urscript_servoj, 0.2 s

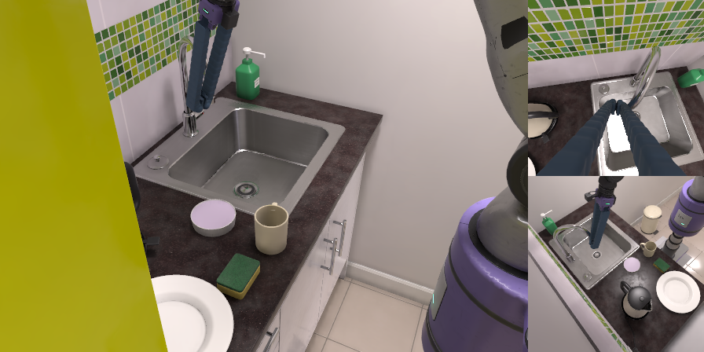R joints 12 31 100 -3 29 7, 841 -179 1132, 34 -9 -94, -28 -96 0, 0. Torso joints 283. Camera 202 732 1717, 35 -71 -61, -90 -44 0
servoj([0.2070, 0.5419, 1.7424, -0.0471, 0.5020, 0.1172])
rq_move(255)
set_torso([0.283])

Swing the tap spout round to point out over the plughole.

servoj([0.2677, 0.5270, 1.7729, 0.0538, 0.4874, -0.1023])
